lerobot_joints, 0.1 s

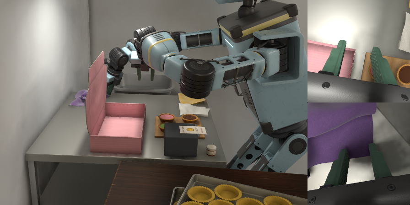R joints 103 13 -88 53 60 -77 75, 697 -163 21, 32 -20 -93, -52 -86 1, 33. L joints 105 38 -71 102 100 -79 -29, 499 83 182, 0 -50 -87, -100 2 -1, 41. Torso joints 433. Base. Camera 460 1450 580, 0 -94 -35, -100 -1 3
{"right_j1.pos": 102.5, "right_j2.pos": 13.1, "right_j3.pos": -87.6, "right_j4.pos": 53.5, "right_j5.pos": 59.8, "right_j6.pos": -77.4, "right_j7.pos": 75.3, "right_grip.pos": 30, "left_j1.pos": 105.1, "left_j2.pos": 38.1, "left_j3.pos": -70.6, "left_j4.pos": 101.7, "left_j5.pos": 100.1, "left_j6.pos": -78.7, "left_j7.pos": -28.8, "left_grip.pos": 37, "t1.pos": 432.7, "forward.pos": 0.0, "left.pos": 0.0, "turn_left.pos": 0.0}

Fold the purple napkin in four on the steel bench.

{"right_j1.pos": 101.9, "right_j2.pos": 12.7, "right_j3.pos": -87.7, "right_j4.pos": 52.6, "right_j5.pos": 59.6, "right_j6.pos": -76.6, "right_j7.pos": 75.1, "right_grip.pos": 30, "left_j1.pos": 105.1, "left_j2.pos": 38.1, "left_j3.pos": -70.6, "left_j4.pos": 101.6, "left_j5.pos": 100.1, "left_j6.pos": -78.7, "left_j7.pos": -28.9, "left_grip.pos": 37, "t1.pos": 432.7, "forward.pos": 0.1, "left.pos": 0.1, "turn_left.pos": 0.0}
